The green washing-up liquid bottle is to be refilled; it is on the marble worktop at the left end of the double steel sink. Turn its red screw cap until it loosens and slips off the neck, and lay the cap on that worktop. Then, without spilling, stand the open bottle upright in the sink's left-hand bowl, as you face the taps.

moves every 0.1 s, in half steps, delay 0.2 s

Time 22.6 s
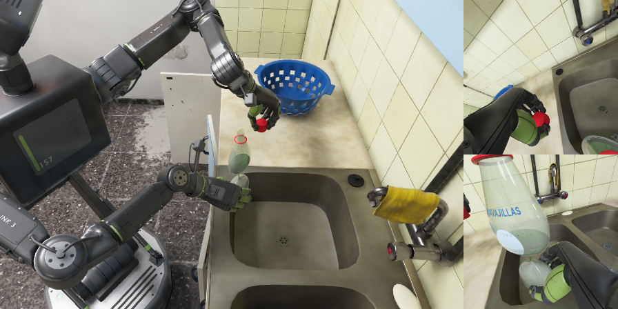C545 R513685406535569563588500452043t515516624i520575625m504574625r487570621l473570609e425652328 L528651432499600500405500468023t516472624i522436625m504432625r487439622l472437609e477597496

L499576570500530500500
L495574573500528500500
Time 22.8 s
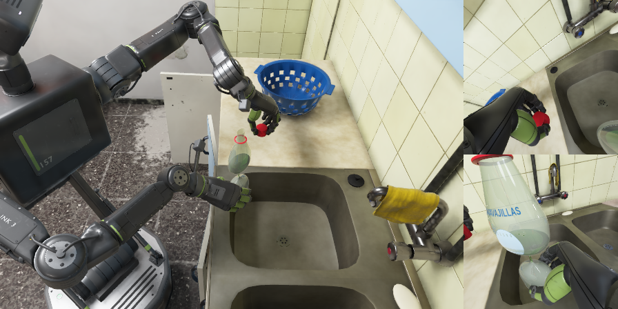C545 R513685406535569563588500452043t515516624i520575625m504574625r487570621l473570609e425652328 L529660439499600500402500481023t516472624i522436625m504432625r487439622l472437609e474608505

L493576575500524500500e425642545
L494580567500520500500
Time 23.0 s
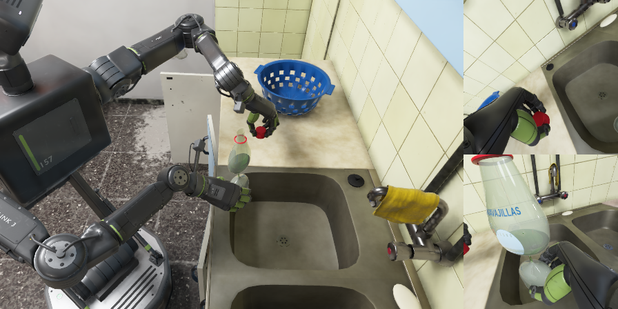C545 R513685406535569563588500452043t515516624i520575625m504574625r487570621l473570609e425652328 L529669447500600500400500493023t516472624i522436625m504432625r487439622l472437609e469622513

L494584555500516502500
L496574530500510500500
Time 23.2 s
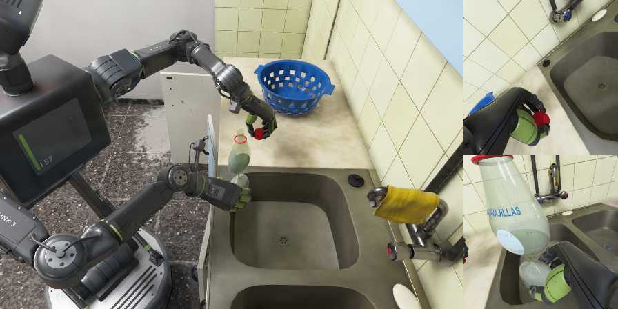C545 R513686406535570563588500452043t515516624i520575625m504574625r487570621l473570609e425652328 L529680457500600500400500504023t516472624i522436625m504432625r487439622l472437609e456643520

L497564512
L496544502t501475491i499512496
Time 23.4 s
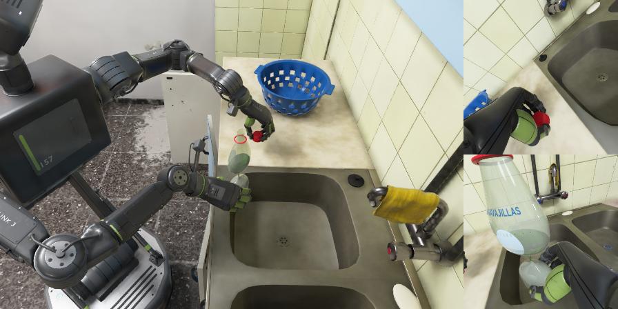C545 R513685406535569563588500452043t515516624i520575625m504574625r487570621l473570609e425652327 L529687461500600500400500509023t516472624i522436625m504432625r487439622l472437609e453647521

L496526500t500482494i499509497m501511496
L498510500
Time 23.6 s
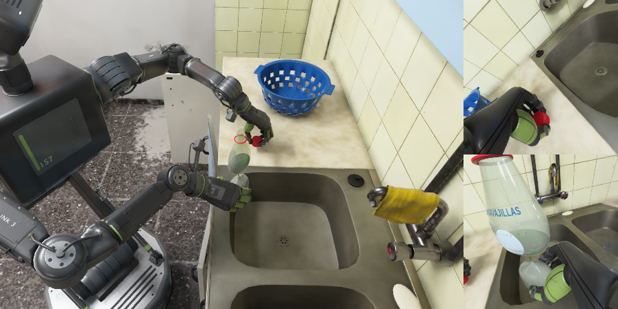C545 R513685406535569563588500452043t515516624i520575625m504574625r487570621l473570609e425652327 L529694463500600500401500511023t516472624i522436625m504432625r487439622l472437609e451649521

hold
L498496498
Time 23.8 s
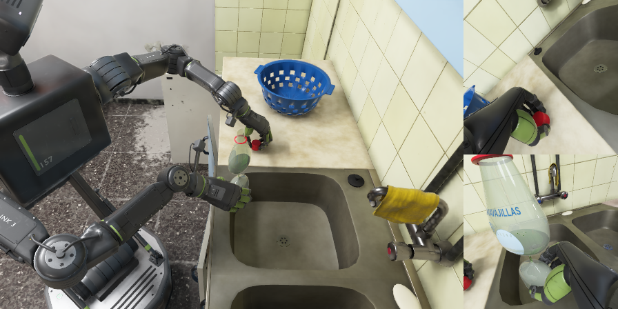C545 R513685406535569563588500452043t515516624i520575625m504574625r487570621l473570609e425652328 L529698463500600500401500510023t515472624i522436625m504432625r487439622l472437609e451650521

hold
hold
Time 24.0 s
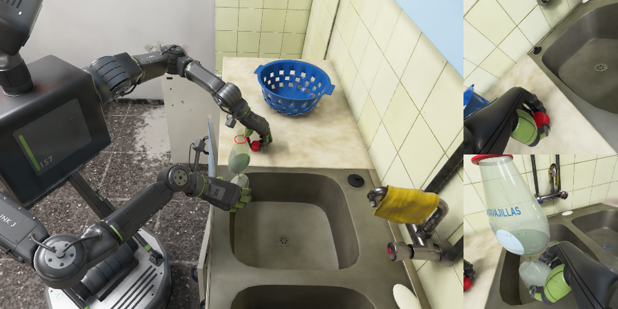C545 R513685406535569563588500452043t515516624i520575625m504574625r487570621l473570609e425652328 L529698463500600500401500510024t515473624i521436625m504432625r487439622l472437609e451650521

hold
L496498500
L496504500
L498508500
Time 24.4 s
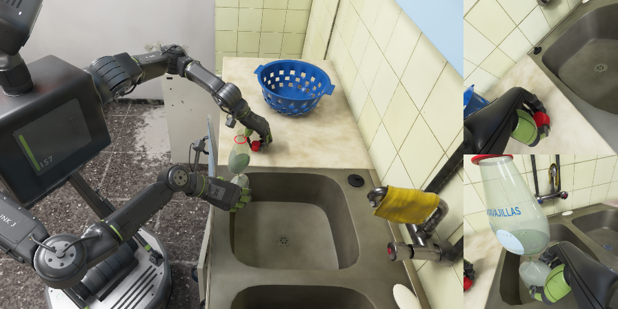C545 R513685406535569563588500452043t515516624i520575625m504574625r487570621l473570609e425652328 L529698463500600500401500510024t515473624i521436625m504432625r487439622l472437609e451650521

L498508498
L498508498
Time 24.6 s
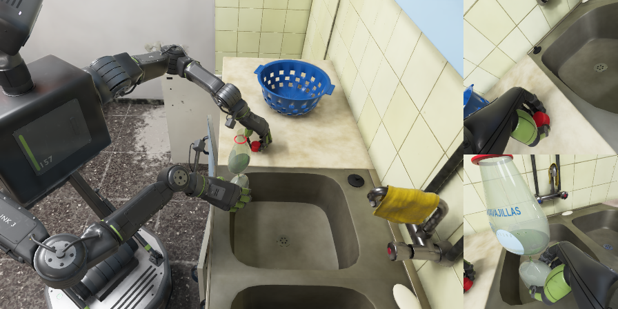C545 R513685406535569563588500452043t515516624i520575625m504574625r487570621l473570609e425652328 L529699463500600500401500510024t515473624i521436625m504432625r487439622l472437609e450650521

L498508500
R498498500 L496496500t502477493i499510497m501511496
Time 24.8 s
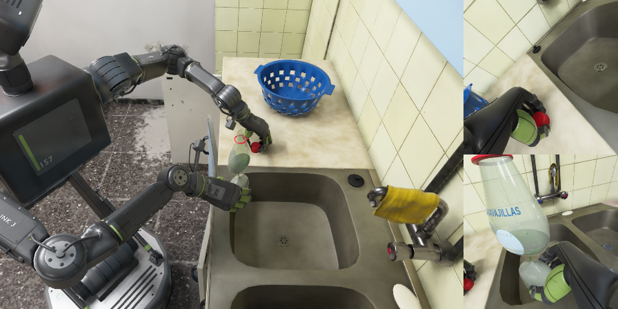C545 R513685406535569563588500452043t515516624i520575625m504574625r487570621l473570609e425652328 L529700463500600500401500510024t515473624i521436625m504432625r487439622l472437609e451650521

R498498500
hold
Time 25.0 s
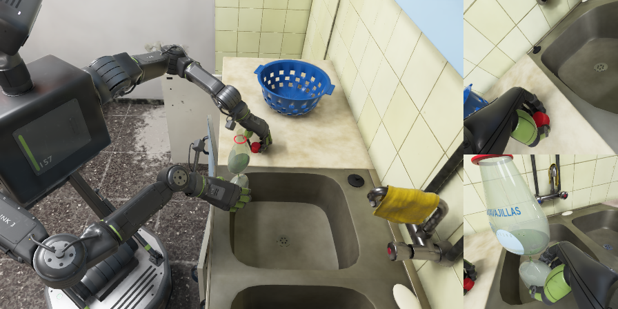C545 R512685406535569563588500452043t515516624i520575625m504574625r487570621l473570609e425652328 L529700463500600500401500510024t515473624i521436625m504432625r487439622l472437609e451650521

hold
hold
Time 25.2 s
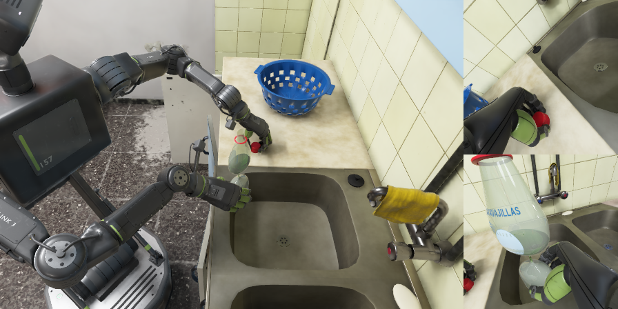C545 R513686406535569563588500452043t515516624i520575625m504574625r487570621l473570609e425652328 L529700463500600500401500510024t515473624i521436625m504432625r487439622l472437609e451650521

hold
Lt501488497i500505499m500506498
Lt500501500i500501500m500501500
Lt500502500i500498500m500498500r500498500l500498500
Lt500504500i500496500m500496500r500495500l500495500
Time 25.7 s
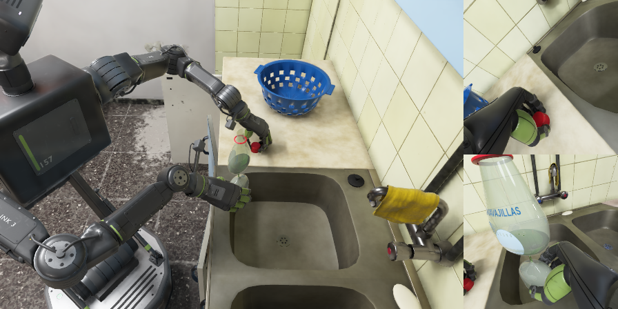C545 R513686406535569563588500452043t515516624i520575625m504574625r487570621l473570609e425652328 L529700463500600500401500510025t515473624i521436625m504432625r487439622l472437609e451650521

Lt500508500i500489500m500490500r500489500l500488501
Lt500508500i500489500l500488500
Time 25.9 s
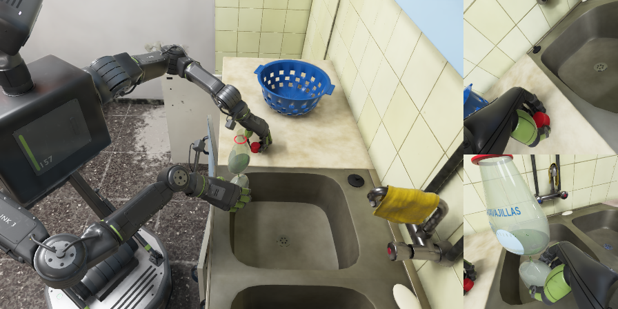C545 R513686406535569563588500452043t515516624i520575625m504574625r487570621l473570609e425652328 L529700463500600500401500510027t515475624i521435625m504431625r487439622l472437609e451650521

Lt500505500i500493500m500497500r500490500l500490500
Lr500493500
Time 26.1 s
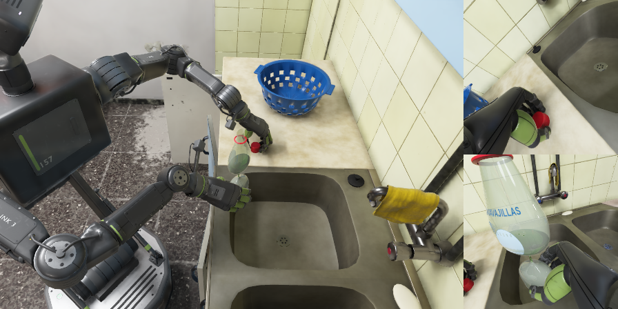C545 R513686406535569563588500452043t515516624i520575625m504574625r487570621l473570609e425652328 L529700463500600500401500510038t515480624i521428625m504425625r487431622l472429610e451650521

L498490500t500510500i500490500m500492500r500488500l500488500
L498476500t500519500i500481500m500482500r500484501l501483498
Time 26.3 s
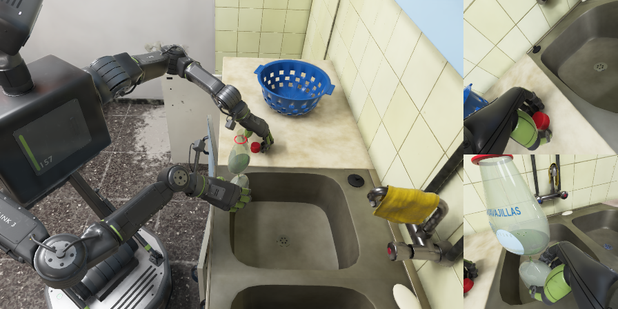C545 R513686406535569563588500452043t515516624i520575625m504574625r487570621l473570609e425652328 L529700463500600500401500510045t515483624i521424625m504422625r487427622l472424609e451650521

L498454496498502500500m500483500r500484500
L499430490496502502500r500488499
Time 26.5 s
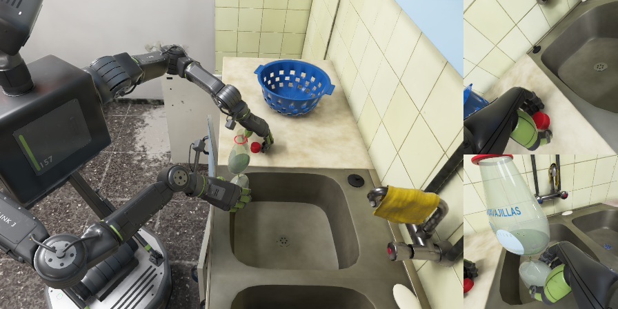C545 R513686406535569563588500452043t515516624i520575625m504574625r487570621l473570609e425652328 L529699463500600500401500510054t515487624i521419625m504419625r487419622l472415610e450650521

L503418478490504505500l500496499
L505418458480510505500
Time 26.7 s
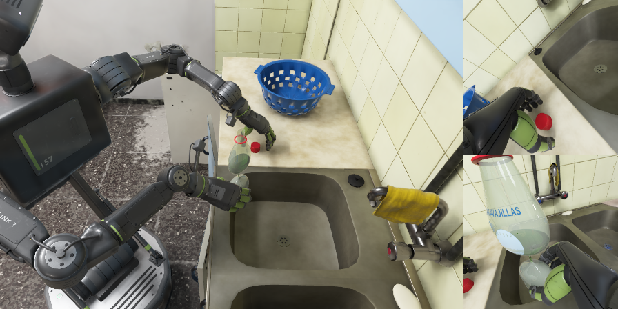C545 R513686406535569563588500452043t515516624i520575625m504574625r487570621l473570609e425652328 L529695463500600499401500511075t515498624i521408625m504408626r487410623l473407608e451650521

L506422445472514508500
L506426443471514510500
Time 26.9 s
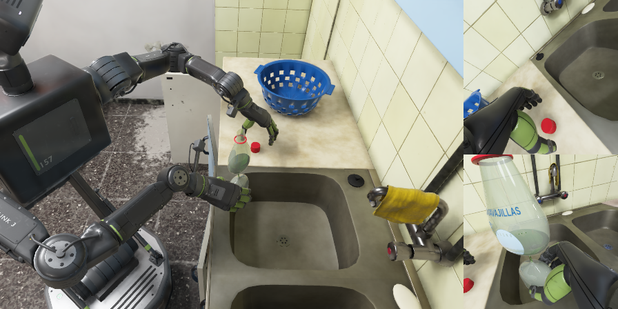C545 R513686406535569563588500452043t515516624i520575625m504574625r487570621l473570609e425652328 L529687461498600496401499512081t515501624i521405625m504405625r487405622l473405607e453648521

Ri501483496m499492498r501496499 L502430444469512510500
L496432444468514508500
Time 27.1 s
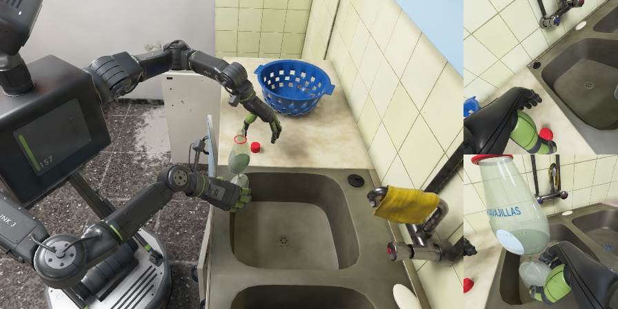C545 R513686406535569563588500452043t515516624i520575625m504574625r487570621l473570609e425652328 L530676452494598483402497519082t515502624i521405625m504405625r487404622l473405607e458643519

L490434447468514508500
L487436449471514510500
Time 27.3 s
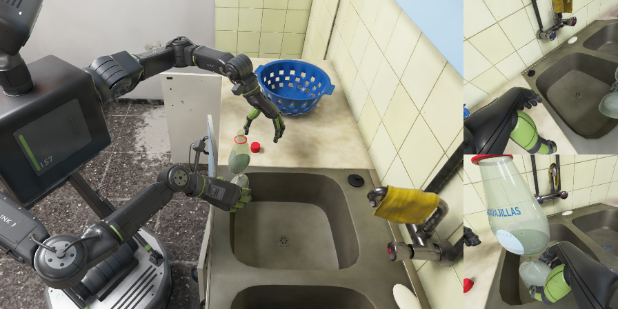C545 R513686406535569563588500452043t515516624i521575625m504574625r487570621l473570609e425652328 L530670448490596475403496523082t515502624i521405625m504405625r487404621l473405607e459641519

L483436449469514510500
L481438451468514508500
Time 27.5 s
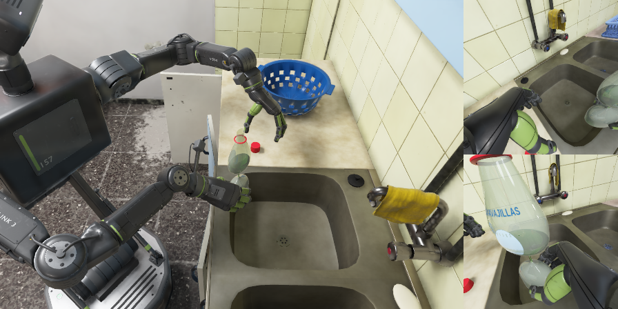C545 R513686406535569563588500452043t515516624i522575625m503574625r487570621l473570609e425652328 L529661440484591462405495530082t515502624i521405625m504405625r487404621l473405607e462637518

L477442451468512508500
L473444452469512510500
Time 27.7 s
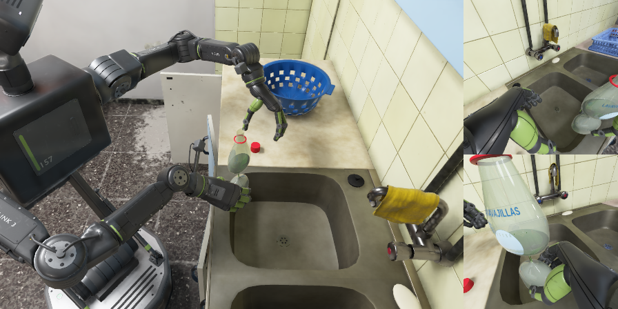C545 R513686406535569563588500452043t515516624i522575625m503574625r487570621l473570609e425652328 L528656435479587455406496535082t515502624i521405625m504405625r487404621l473405607e463636517

L466456446471514510500
L462482438476512508500
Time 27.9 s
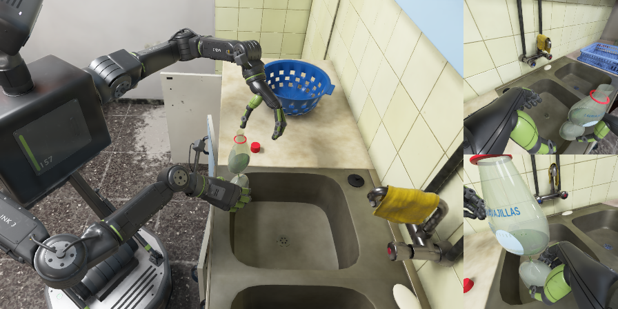C545 R513686406535569563588500452043t515516624i522575625m503574625r487570621l473570609e425652328 L525650430474580447408497540082t515502624i521405625m504405625r487404621l473405607e464634517

L460508435484508505500
L464530442492502503500
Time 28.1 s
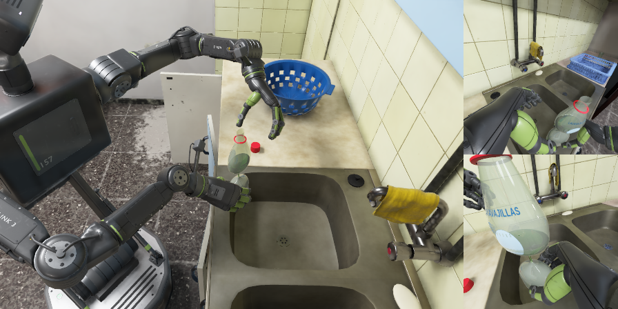C545 R513686406535569563588500452043t515516624i522575625m503574625r487570621l473570609e425652328 L521644422467571438411498546082t515502624i521405625m504405625r487404621l473405607e465631516

L471538452496500500500t500486500i500513500m500512500r500512500l500512502
L476536464
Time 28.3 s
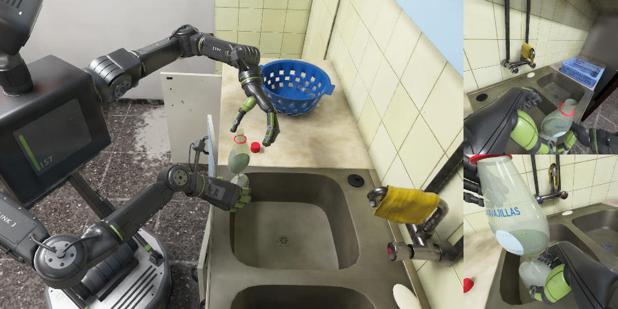C545 R513686406535569563588500452043t515516624i522575625m503574625r487570621l473570609e425652328 L517645416464568436412499548082t515502624i521405625m504405625r487404621l473405607e466629516

L482526473500500498500t500487500i500513500m500512500r500512500l500511501
L487516483t500488500i500512500m500512500r500512500l499512500
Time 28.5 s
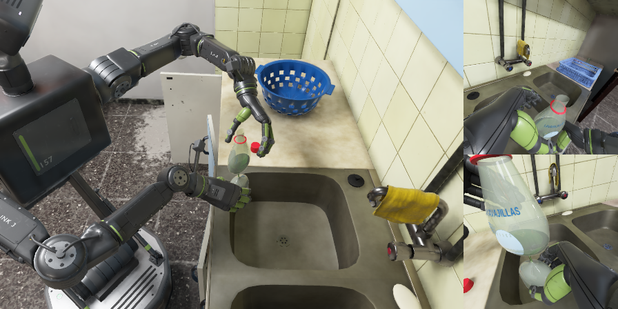C545 R513686406535569563588500452043t515516624i522575625m503574625r487570621l473570609e425652328 L514649411464567435413499548077t515499624i521408625m504407625r487406622l473407608e466627515

L491508491t500489500i500512500m500512500r500512500l499512500
Lt500490500i500512500m500512500r500512500l500512500
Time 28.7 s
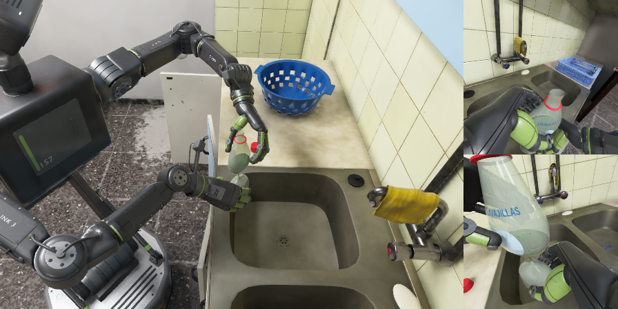C545 R513686406535569563588500452043t515516624i522575625m503574625r487570621l473570609e425652328 L513653407464567435413500549057t515489624i521418625m504417625r487416622l473417609e467625515

Lt500498500i500501500m500501499r500505500l500501500
Lt501488498i499503499m500501498r500501500
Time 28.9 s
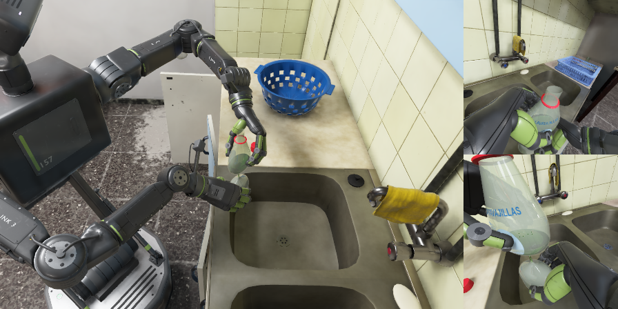C545 R513686406535569563588500452043t515516624i522575625m503574625r487570621l473570609e425652328 L512654406464567435413500549045t515484624i521425625m504423626r487424622l472426609e468624514

Lt502478496i499506498m500502498r500502499l500497500
Lt502476495i499509498m500505499
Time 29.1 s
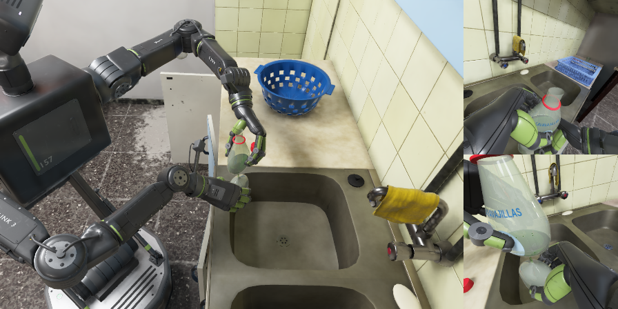C545 R513686406535569563588500452043t514516624i522574625m503574625r487570621l473570609e425652328 L512654406464567435413500548045t515486625i521427626m504425626r487427622l472430609e468624514

Lt501476495i500513498m500509499l500501500
Ll500503500
